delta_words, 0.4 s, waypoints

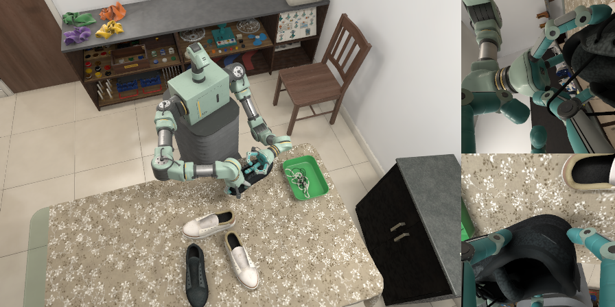R 11 1320 626, 12 98 16, -95 7 29, 88, tips 0 -46 146, 42 25 147, -53 29 146. L 62 1220 649, -76 -2 -64, -13 98 13, 10, tips 0 0 147, 16 -10 109, -17 -9 108. Base. Camera 1564, -1 85 52, 100 1 0

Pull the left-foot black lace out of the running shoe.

R right 0 tipaway 0 close 15t499524494i473488495m536476492 L right 1 up 2 tipleft 1 open 1t500498499i500500500m500500500 B500500500
